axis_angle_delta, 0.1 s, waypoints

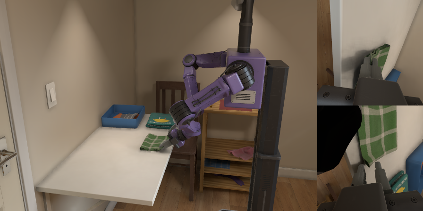R 422 -113 823, 67 -1 -74, 74 0 67, 23. L 448 63 808, 81 0 -59, 59 0 81, 4. Base. Camera 148 1510 1526, 21 -93 -31, -98 -22 0

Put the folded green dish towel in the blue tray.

right position: 0.7 0.0 2.3; rotation: 0.01 1.00 0.00 11.8; gripper: 2.5
left position: 0.0 0.0 0.0; gripper: 0.0
